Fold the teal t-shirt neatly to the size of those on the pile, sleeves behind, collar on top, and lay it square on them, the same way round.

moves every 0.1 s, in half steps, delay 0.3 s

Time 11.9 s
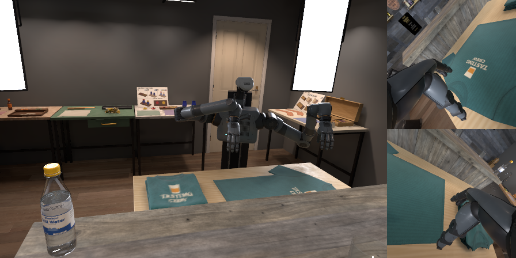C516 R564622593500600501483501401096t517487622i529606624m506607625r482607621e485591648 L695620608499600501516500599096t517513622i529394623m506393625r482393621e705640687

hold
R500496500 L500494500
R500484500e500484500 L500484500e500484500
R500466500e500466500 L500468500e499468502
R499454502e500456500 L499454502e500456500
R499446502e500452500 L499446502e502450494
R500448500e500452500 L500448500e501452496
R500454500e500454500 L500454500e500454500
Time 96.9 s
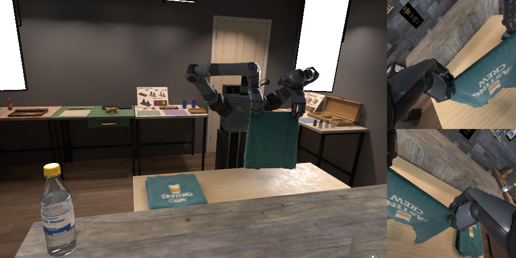C516 R589573594499599511505511401002t520542621i525561624m506560624r487556621e502526637 L641573597499599511496489599002t514459621i525442624m506439625r487445621e697525688

R499500504502482501500 L495500534504482499500
R498500506502484501500 L494500530504484499500e507506504
R498500506503488499500 L496500524502488501500
R499500502503492499500 L498500518502492501500
R500500500502496501500 L499498510
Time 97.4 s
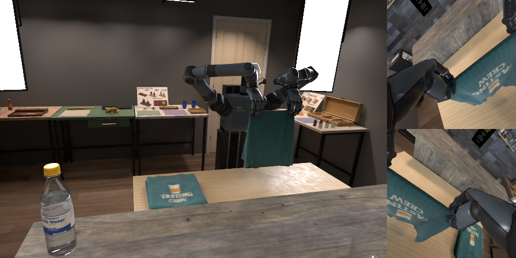C516 R588573595497599513520513403002t520542621i525561624m506560624r487556621e498529637 L640573606497599513480487597002t514459621i525442624m506439625r487445621e698525692

L499498504502498501500
hold
hold
L500500500
hold
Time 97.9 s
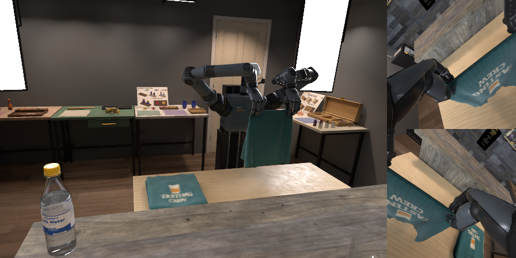C516 R588573595497599514523514404002t520542621i525561624m506560624r487556621e498529637 L639573608496599514477486596002t514459621i525442624m506439625r487445621e699525692

hold
hold
hold
hold
hold
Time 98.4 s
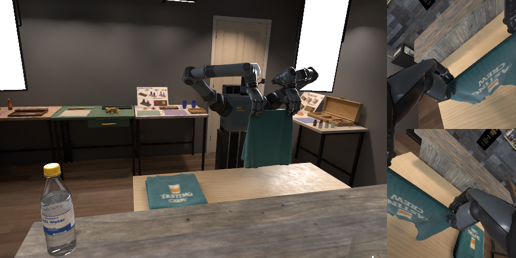C516 R588573595497599514523514404002t520542621i525561624m506560624r487556621e498529637 L639573608496599514477486596002t514459621i525442624m506439625r487445621e699525692

hold
hold
hold
hold
hold
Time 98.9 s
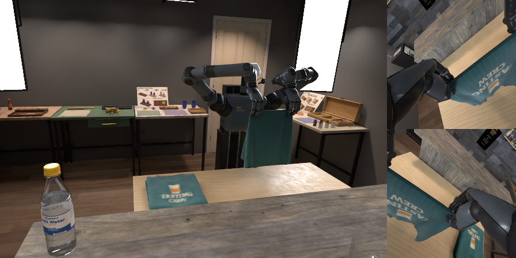C516 R588573595497599514523514404002t520542621i525561624m506560624r487556621e498529637 L639573608496599514477486596002t514459621i525442624m506439625r487445621e699525692

hold
hold
hold
hold
hold
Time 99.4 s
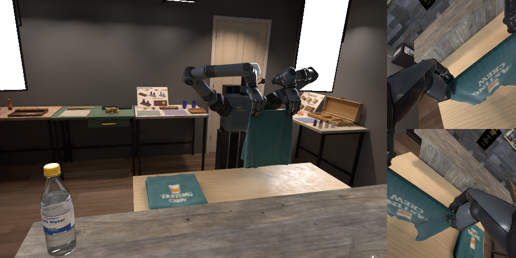C516 R588573595497599514523514404002t520542621i525561624m506560624r487556621e498529637 L639573608496599514477486596002t514459621i525442624m506439625r487445621e699525692

hold
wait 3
B500500497
B500500492
R499498502 B500500484
B500500476
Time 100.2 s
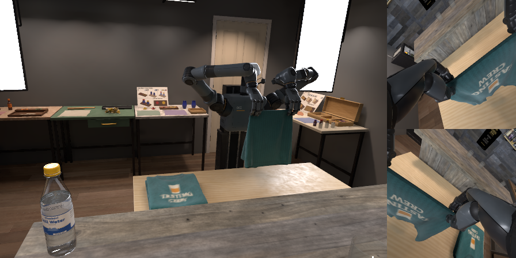C516 R588573595497599514523514404002t520542621i525561624m506560624r487556621e498529637 L639573608496599514477486596002t514459621i525442624m506439625r487445621e699525692

L496498499 B500500470
B500500465
R498500499 B500500459
B500500453
B500500448
